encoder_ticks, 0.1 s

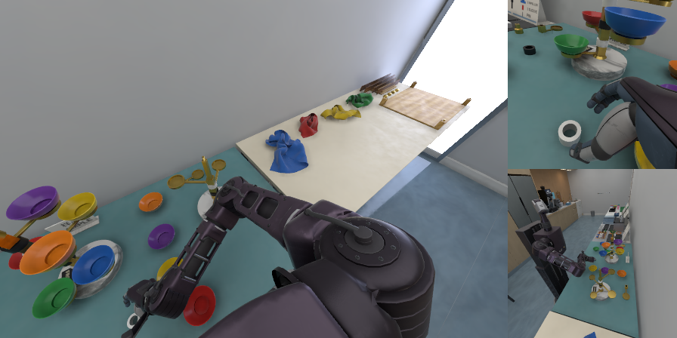R joints 58 2 -115 105 2 -62 129, 308 212 54, -14 51 -85, 96 27 0, 52, tips 13 7 105, 20 71 105, 5 72 106, -9 34 55, -18 33 50. Torso joints 682. Base. Head -36 49. Camera 114 -46 660, 53 -38 -76, -58 -81 0
2706,2076,734,3241,2074,1345,3514,52,13,7,105,20,71,105,5,72,106,-9,34,55,-18,33,50,682,0,0,2048,1644,2609

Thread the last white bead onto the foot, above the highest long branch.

2669,2053,733,3181,2049,1368,3512,41,13,17,104,20,67,105,5,67,105,-9,34,54,-18,33,50,682,0,0,2048,1645,2609
